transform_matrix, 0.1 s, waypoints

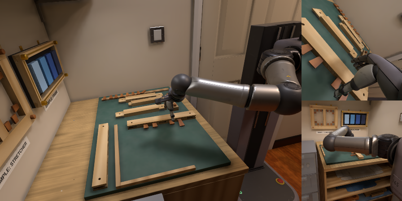R 31 -594 59, -3 0 -100, -100 1 3, 77, tips 13 -7 104, 17 85 105, 3 81 105, -11 83 102. Base. Camera 620 -771 449, -87 15 -46, 21 98 -8
matrix: -0.006 -0.999 -0.033 0.031 -1.000 0.006 -0.003 -0.594 0.003 0.033 -0.999 0.059; gripper: 0.077; thumb: 0.013 -0.007 0.104; index: 0.017 0.085 0.105; middle: 0.003 0.081 0.105; ring: -0.011 0.083 0.102
base: 0.000 0.000 0.000

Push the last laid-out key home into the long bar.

matrix: -0.006 -0.999 -0.033 0.032 -1.000 0.006 -0.003 -0.593 0.003 0.033 -0.999 0.059; gripper: 0.060; thumb: 0.013 -0.010 0.103; index: 0.013 0.089 0.104; middle: 0.005 0.037 0.063; ring: -0.009 0.033 0.059
